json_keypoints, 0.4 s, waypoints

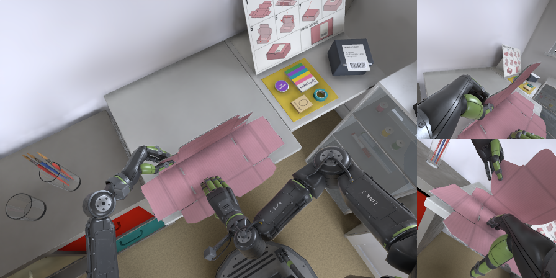R 430 40 -3, 31 -1 -95, 95 0 31, 96, tips 15 -12 123, 21 106 124, 4 107 125, -12 107 122, -28 105 102. L 575 104 133, -22 -81 -55, -92 35 -15, 0, tips 16 -37 125, 21 -51 126, 2 -49 123, -12 -48 120, -27 -49 109. Base. Camera 286 116 903, 34 -17 -92, -49 -87 -2
{"right": {"points": [392.7, 41.1, 110.9, 375.1, 40.1, -21.2, 485.3, 40.5, 15.1], "thumb": [15.0, -12.3, 122.9], "index": [20.9, 105.5, 123.9], "middle": [4.4, 106.5, 125.4], "ring": [-12.3, 107.0, 121.7], "little": [-28.1, 104.7, 102.0]}, "left": {"points": [600.7, 201.1, 199.5, 565.3, 107.9, 132.0, 583.8, 100.9, 135.0], "thumb": [16.1, -37.3, 124.6], "index": [21.3, -50.6, 125.6], "middle": [2.2, -48.9, 122.9], "ring": [-11.7, -47.5, 120.3], "little": [-27.3, -49.4, 109.2]}, "base": [0.0, 0.0, 0.000]}

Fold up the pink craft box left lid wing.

{"right": {"points": [397.0, 40.1, 103.9, 377.9, 38.9, -26.3, 482.1, 39.4, 3.4], "thumb": [15.1, -11.7, 123.5], "index": [20.8, 105.6, 123.9], "middle": [5.2, 98.4, 127.7], "ring": [-12.2, 106.3, 121.6], "little": [-28.4, 104.9, 101.6]}, "left": {"points": [661.6, 204.0, 190.2, 608.3, 110.9, 135.5, 626.9, 104.1, 132.6], "thumb": [18.1, -57.3, 116.5], "index": [20.3, -41.7, 122.6], "middle": [4.6, -40.9, 117.9], "ring": [-11.2, -44.7, 118.9], "little": [-27.4, -50.1, 109.2]}, "base": [0.2, 0.1, 0.000]}
